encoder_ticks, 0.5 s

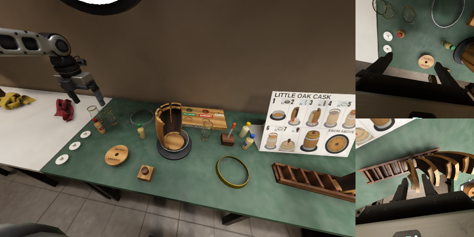R joints 117 84 -123 82 -99 85 4, 379 -596 204, -2 -21 -98, -10 -97 21, 36. L joints -48 123 31 78 117 -75 7, 470 450 253, 0 0 -100, 0 -100 0, 110. Torso joints 470. Base. Camera 121 13 547, 72 12 -69, 16 -99 0
3380,3002,647,2977,925,3015,2096,36,1506,3453,2403,2939,3375,1195,2124,110,470,0,0,2048

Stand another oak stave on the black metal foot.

3380,3002,648,2977,925,3016,2095,0,1506,3453,2403,2939,3375,1195,2124,110,470,0,0,2048
